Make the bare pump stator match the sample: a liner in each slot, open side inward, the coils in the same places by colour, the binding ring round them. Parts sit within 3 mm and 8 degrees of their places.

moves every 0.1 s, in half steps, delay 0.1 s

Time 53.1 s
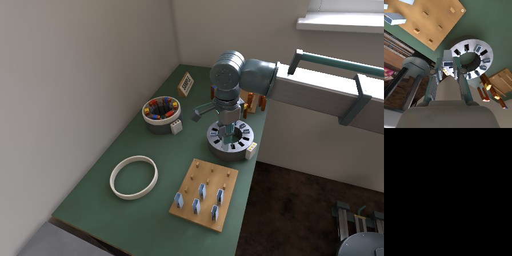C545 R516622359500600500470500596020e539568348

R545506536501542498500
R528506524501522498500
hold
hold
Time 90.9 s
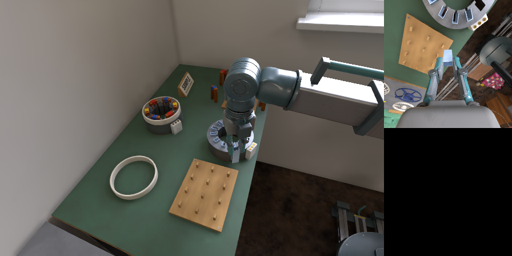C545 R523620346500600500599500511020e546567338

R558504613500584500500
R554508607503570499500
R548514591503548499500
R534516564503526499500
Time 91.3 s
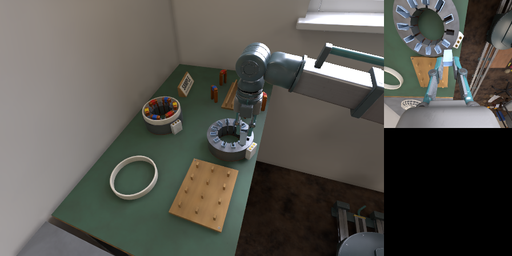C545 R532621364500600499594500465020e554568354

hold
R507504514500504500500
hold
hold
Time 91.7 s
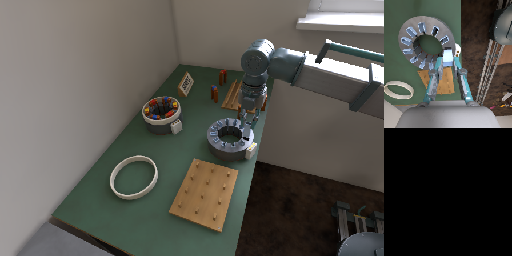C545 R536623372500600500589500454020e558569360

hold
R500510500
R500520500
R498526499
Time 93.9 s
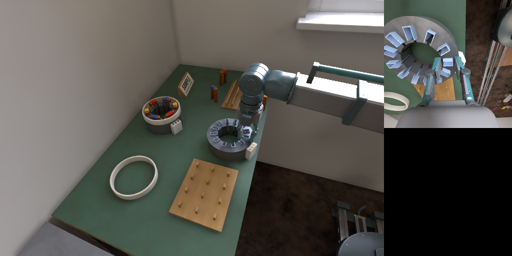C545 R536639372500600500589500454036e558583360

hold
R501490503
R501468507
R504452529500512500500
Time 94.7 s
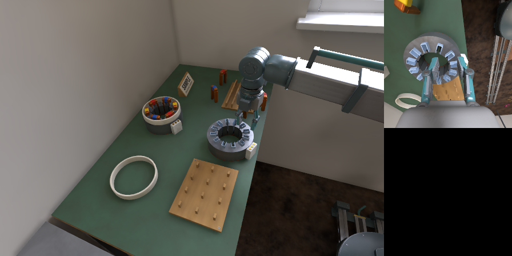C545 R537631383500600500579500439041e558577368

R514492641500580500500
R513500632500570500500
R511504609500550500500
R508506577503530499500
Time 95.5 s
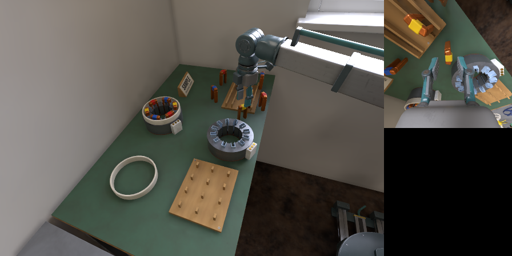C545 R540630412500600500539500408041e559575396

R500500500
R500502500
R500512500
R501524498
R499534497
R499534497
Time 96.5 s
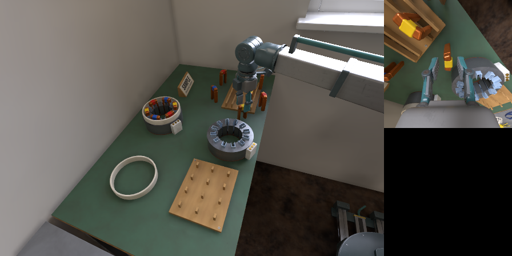C545 R540636412500600500539500408041e559581396

hold
R500500500500500500471
hold
hold
hold
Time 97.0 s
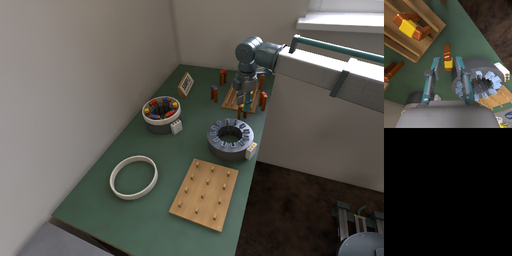C545 R540636412500600500539500408028e559581396

hold
hold
R500486500
R500460500
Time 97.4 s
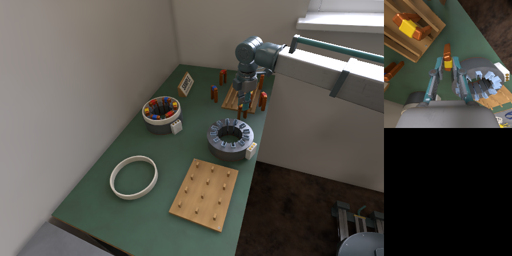C545 R540636412500600500539500408019e559581396

R500434496500486500504
R498420486500460500500
R497422472500432500500
R496436461500414500500
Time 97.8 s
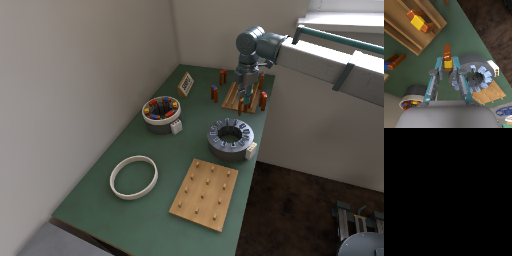C545 R540627411500600500549500413019e559574395

R496450452500406500500
R495464445500404500500
R493474439500402500500
R493480435500402500500
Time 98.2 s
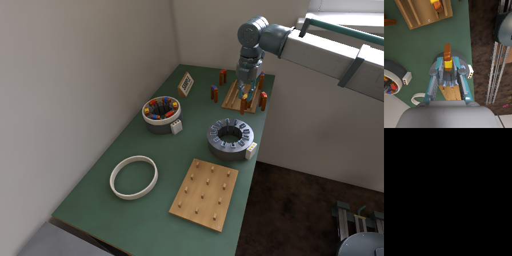C545 R539619403500600501586500449019e559566389

R493486435498402499500
R492490432498402499500
R491496434500410500500
R492502432500426500500
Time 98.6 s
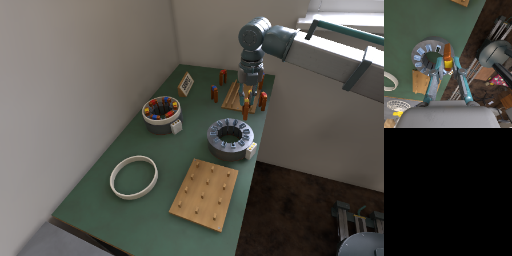C545 R538616393500600500600500501019e558564379

R493506444500448500500
hold
R499502484
hold
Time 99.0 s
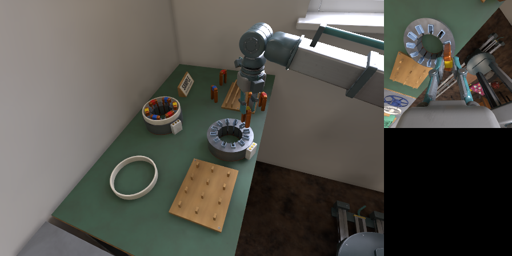C545 R537617384500600500596500529019e558564371

R501500498500498500500
hold
hold
R500504500
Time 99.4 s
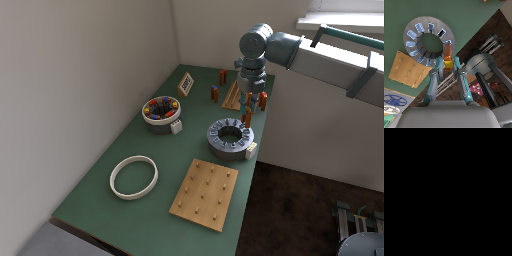C545 R537617384500600500595500530019e558564370

R497510501
R497514501
R498518499
R500522500
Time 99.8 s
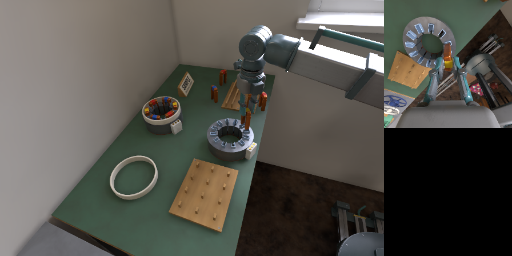C545 R537619384500600500595500530019e558565371

R501526498
R500534500
R500540500
R500544500
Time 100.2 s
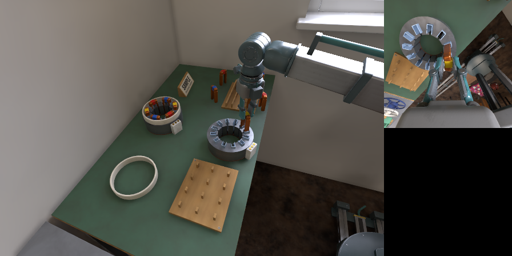C545 R537624384500600500595500530019e558569370

R500546500
R500544500
R500544500
R500536500
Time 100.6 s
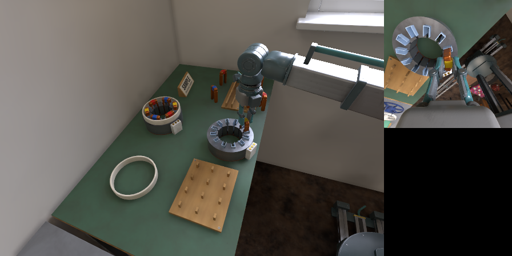C545 R537631384500600500595500530019e558575370

R500524500
R500512500
hold
hold
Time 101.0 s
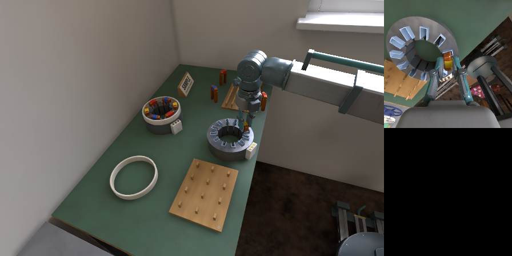C545 R537635384500600500595500530019e558580370

hold
R500500500500500500521
hold
hold
hold
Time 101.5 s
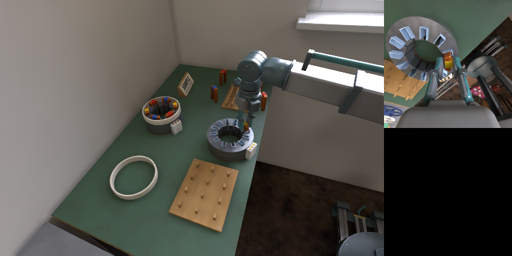C545 R537635384500600500595500530025e558580370

hold
hold
R502490501
R503468504
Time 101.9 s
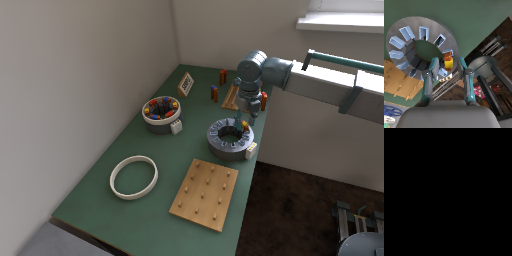C545 R537635384500600500595500530040e558580370

R507454523500508500500
R516450551500520500500
R524462580500532500500
R528478595500540500500
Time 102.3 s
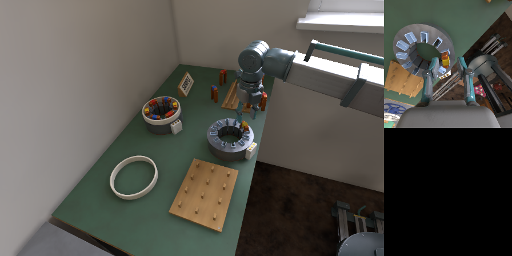C545 R538629388500600500597500525040e558575373

R530490600500544500500
R530496600500546500500
R530500600500548500500
R532500601500548500500
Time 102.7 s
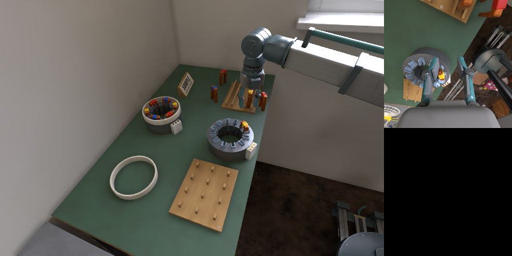C545 R543627404500600500600500501040e562572387

R531500603500548500500
R531500603500548500500
R529502598500542500500
R526506587501530498500
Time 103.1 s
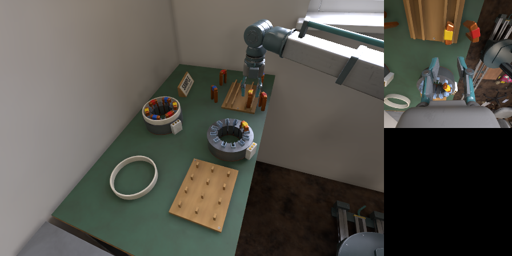C545 R548627421500600499597500474040e566572402

R519508564
R513506539503508499500
hold
hold
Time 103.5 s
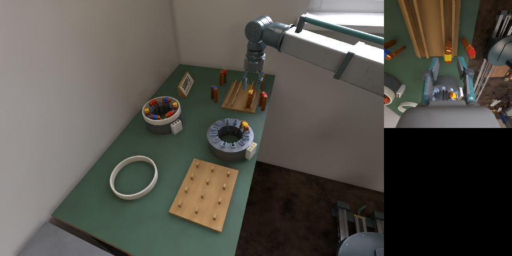C545 R551628431500600500593500464040e568573413

R500500500500500500500
hold
R500502500
R498512499500496500500
R498524499500492500500
R498534499500492500500
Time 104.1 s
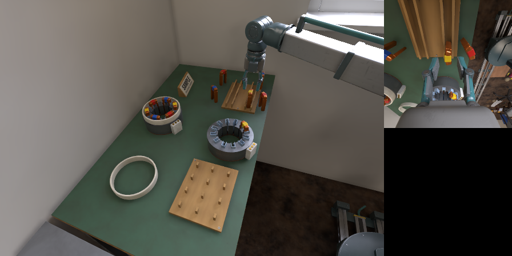C545 R551628431500600500593500464040e568573413

R498534499500494500500
R500524500
R500512500500498500500
hold
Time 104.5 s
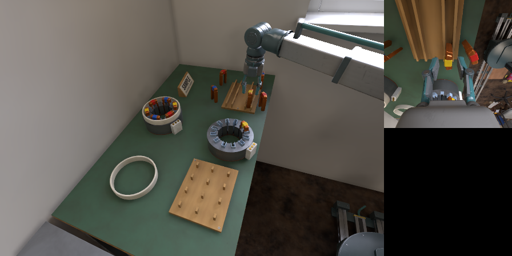C545 R551633431500600500595500468040e568578413

hold
hold
R500500500500500500472
hold
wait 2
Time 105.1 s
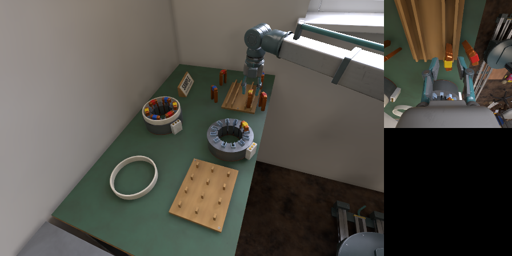C545 R551634431500600500595500468040e568578413

hold
hold
hold
hold
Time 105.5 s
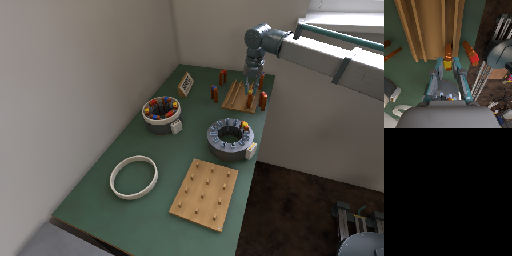C545 R551634431500600500595500468019e568578413

R500488500
R500466500500500500504
R492438489500498500500
R477418469500492500500
R456418442500484500500
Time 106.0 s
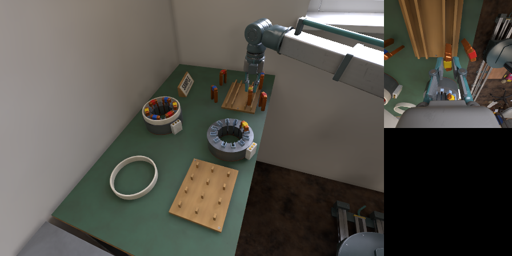C545 R550628430500600500595500468019e568575413

R438434416500472500500
R424454398500464500500
R417472389500460500500
R415484385500458500500
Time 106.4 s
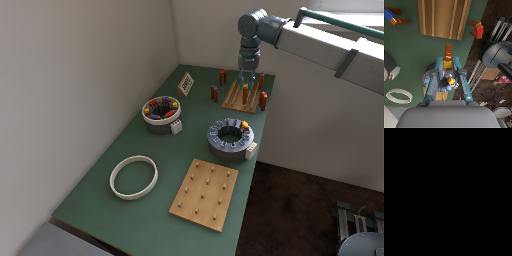C545 R541618417500600500599500483019e560565403

R415492385499458502500
R413496384499458502500
R413498384499458502500
R413498384500458500500
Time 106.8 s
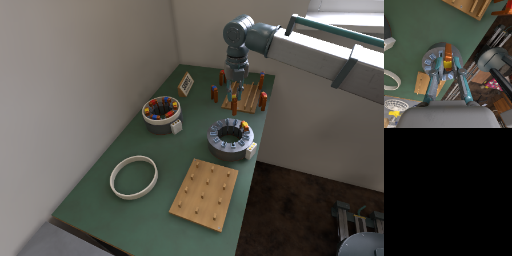C545 R527616399500600500600500507019e548563386

R413498384500460500500
R421502395498468499500
R435506412498478499500
R455506439
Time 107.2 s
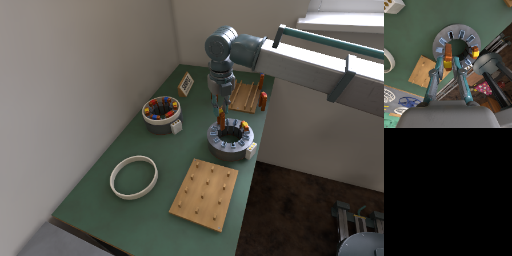C545 R513616381500600500596500527019e536563370

R474504466
hold
hold
hold
